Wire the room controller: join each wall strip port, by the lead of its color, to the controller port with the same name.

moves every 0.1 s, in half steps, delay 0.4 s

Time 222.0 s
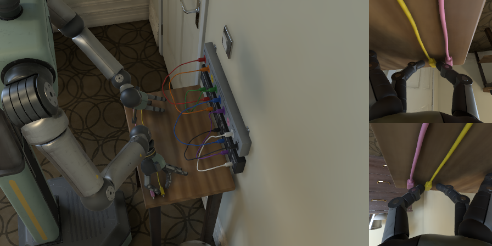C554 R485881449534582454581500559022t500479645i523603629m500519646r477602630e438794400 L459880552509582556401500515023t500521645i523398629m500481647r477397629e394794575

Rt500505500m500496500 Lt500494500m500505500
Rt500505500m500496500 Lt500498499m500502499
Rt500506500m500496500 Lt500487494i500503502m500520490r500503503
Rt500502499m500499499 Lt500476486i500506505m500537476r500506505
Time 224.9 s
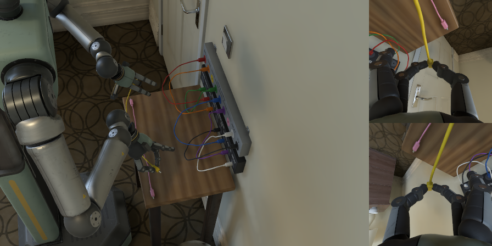C554 R477840451551584479552490585006t500486644i523579645m500510645r477585642e432786376 L453840547535583543414510550006t500512644i523422645m500488645r477413641e378785593

R544482579502478492500t500524487i500497501m500466478r500501499 L546488545513530497500
R544488577501480494500t500518491i500495502m500473485r500499500 L546492545509532498500
R541488572503480495500t500514494i500497502m500479490r500501499 L543490542504532499500
R537488565503480495500i500500501r500504497 L538490538500532502500
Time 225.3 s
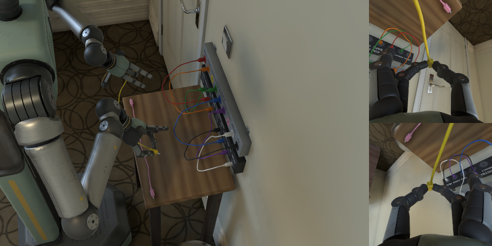C554 R477824459558581492531487594006t500486644i523578645m500510645r477586642e432787377 L454824547547578541428508568006t500512644i523422645m500488645r477413641e378780598

R536488563501482494500i500502499 L536492536495534503500e484444537
R534490560501484494500i500502499r500507496 L534494536493534502500e494434542
R537490559503484497500i500502499 L540490537493532502500e495438536
R535490556503482497500 L537494534491532502500
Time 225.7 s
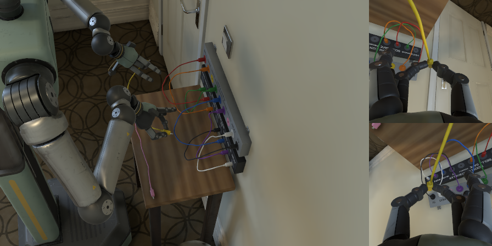C554 R487821477562578503515485598007t500486644i523574646m500510645r477581645e440790389 L465822557557575534446504584006t500512644i523422645m500488645r477413641e379770607

R532490552503482497500 L535494532489532501500
R527492546503486497500 L537504526491530502500
R524494537503488497500 L541514519492524500500
R518496525 L545532509492516500500
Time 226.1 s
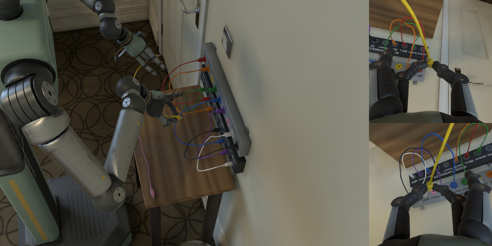C554 R496819491564576511502483599007t500485644i523576646m500510646r477585642e447790398 L474821565562577516468506595006t500512644i523422645m500488645r477413641e376758615

R515500514 L548548500496508501500
R509502504500498500500 L548556491496504501500
R506502500 L546558491
R506502500500500500500 L546558491498502501500
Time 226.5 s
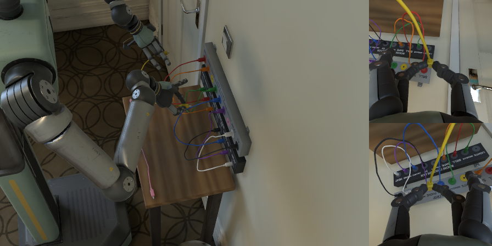C554 R502818501564574519492482598007t500485644i523577646m500510646r477588641e454787404 L481821570562578499487511599006t500512644i523422645m500488645r477413641e375751618

R506502500 L544558490
R506502500 L546560491
R506502500 L546560491
R504502499498500501500 L544556490
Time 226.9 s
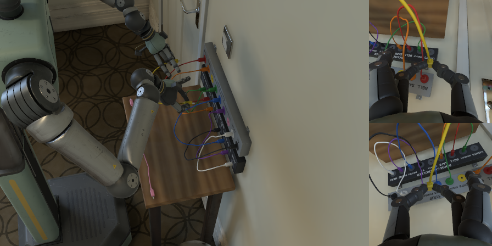C554 R505818504564574521489482598007t500485644i523577646m500510646r477588641e456786406 L493834570561579492493516599006t500512644i523422645m500488645r477413641e382761613

R504502499 L542554490
R502502499 L535542492
R502500499 L522528493
L511514497
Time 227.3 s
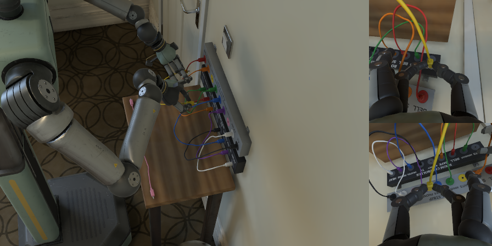C554 R507819505564574520489482598007t500485644i523577646m500510646r477588641e457785407 L502846569561579490494517598006t500512644i523422645m500488645r477413641e391770605

hold
hold
L498498500
hold
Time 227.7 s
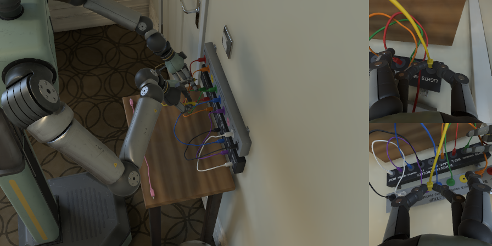C554 R508820505563575520489483598007t500485644i523577646m500510646r477588641e457786408 L511858567560579490494517598006t500512644i523422645m500488645r477413641e398776598

R500498498
hold
L501498496
hold
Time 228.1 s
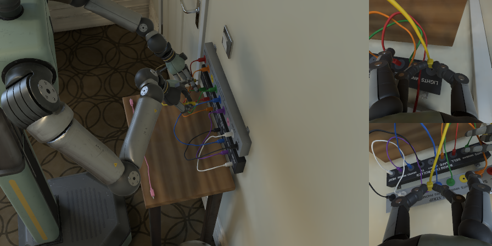C554 R508820505563575520489483598007t500485644i523577646m500510646r477588641e457785408 L512858567561579490494517598006t500512644i523422645m500488645r477413641e399776598

hold
hold
L511496499
L521494499500498498500
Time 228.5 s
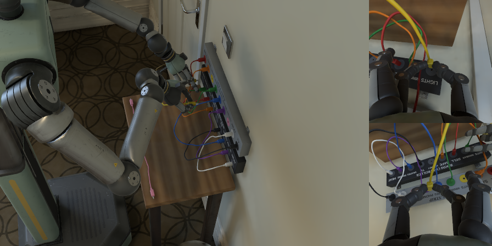C554 R508820505563575520489483598007t500485644i523577646m500510646r477588641e457786408 L512859567561579490494517598006t500512644i523422645m500488645r477413641e399776598

L523494500
L518496502500498500500
L518496502
L516498502
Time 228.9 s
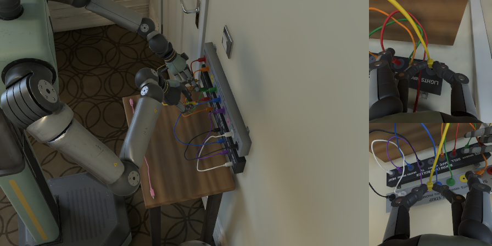C554 R508820505563575520489483598007t500485644i523577646m500510646r477588641e457786408 L514858567561579491494517598006t500512644i523422645m500488645r477413641e400776597

L520496503
L526496504
L530496505
L532494506
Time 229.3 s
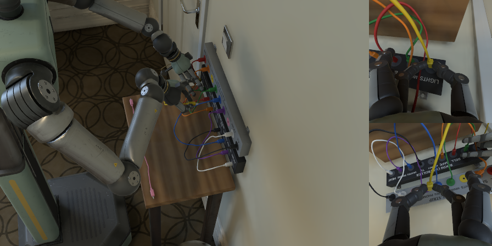C554 R508820505563575520489483598007t500485644i523577646m500510646r477588641e457786408 L517858568561579491492517598006t500512643i523422645m500488645r477413641e403777596

L526498504
hold
hold
hold
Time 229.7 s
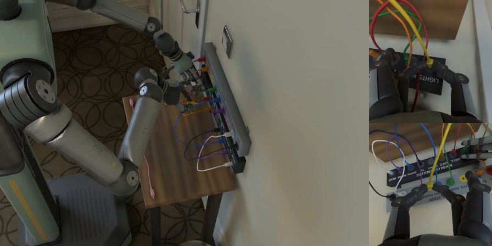C554 R508819505564575520489483598007t500485644i523577646m500510646r477588641e457785408 L519858569560579491493517598005t500511643i523422645m500488645r477413641e405777594

L518494501
L513494499
L509494496
L503494495
L500494494
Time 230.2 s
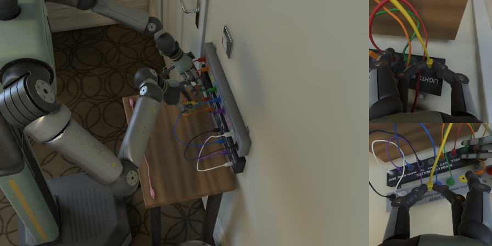C554 R508819505564575520489483598007t500485644i523577646m500510646r477588641e457785408 L519858569560579491493517598005t500511642i523422645m500487645r477413641e406777594

L496496493t500472483m500544468
Lt500479489i500494497m500535478r500496497
Lt500496498i500484491m500513494r500493495
Lt500508502i500482489m500495501r500487490
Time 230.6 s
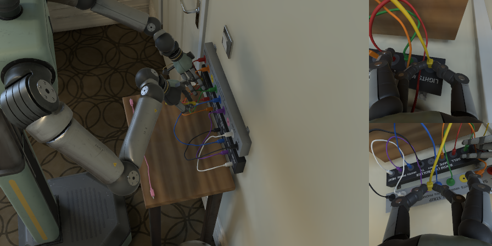C554 R509820505563575520489483598007t500485644i523577646m500510646r477588641e457786408 L519858569561579491493517598005t500511643i523422645m500488645r477413641e405777595

Lt500509502i500483489m500492501r500487489
Lt500508501i500489492m500491501r500489490
Lt500506501i500493494m500492501r500489490
Lt500502500
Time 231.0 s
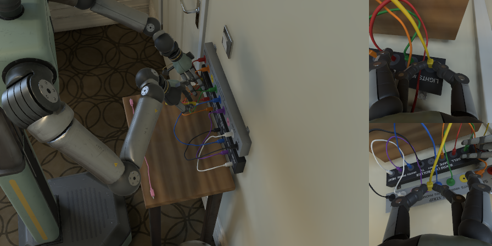C554 R509820505563575520489483598007t500485644i523577646m500510646r477588641e457786408 L519858568561579491492517598007t500513643i523416642m500488645r477411640e404777595

L496496499i500499499r500492492
L487484501t500499500r500496495
L477470502r500497496
L467458502i500497497m500502500r500498496
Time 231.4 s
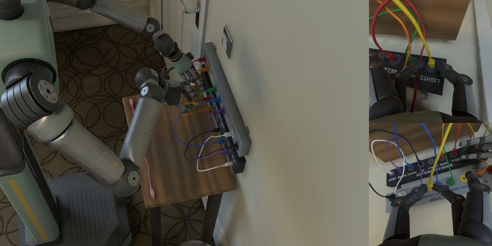C554 R508820505563575520489483598007t500485644i523577646m500510646r477588641e457786408 L519858568561579491493517598023t500521645i523398630m500480646r477401632e404777595

L458448502r500497496
L451434504m500503500r500497495
L443424506i500497497r500497495
L436420507r500497494e455450546
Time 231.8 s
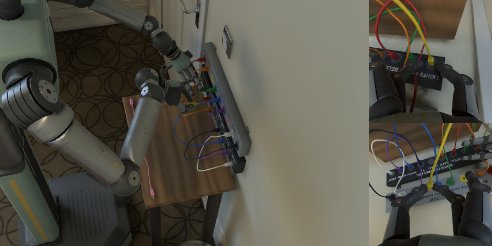C554 R509820505563575520489483598007t500485644i523577646m500510646r477588641e457786408 L517855568561579491492517598026t500521645i523399631m500478647r477396628e401776597

L436418507r500498498
L436418507500500500500r500500499
L437422511500498498500
L448438520503494497500r500499499
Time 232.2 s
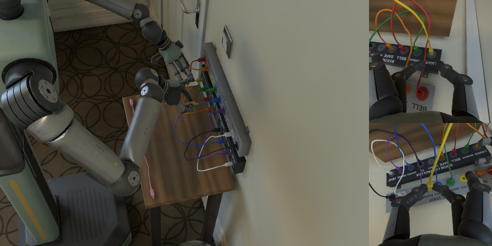C554 R508820505563575520489483598007t500485644i523577646m500510646r477588641e457786408 L506841570561578492492517598022t500521645i523400631m500481647r477397629e391769606

L461458525503486497500
L476474523503478497500r500498498
L485486519505472495500r500496496
L491492518505468495500
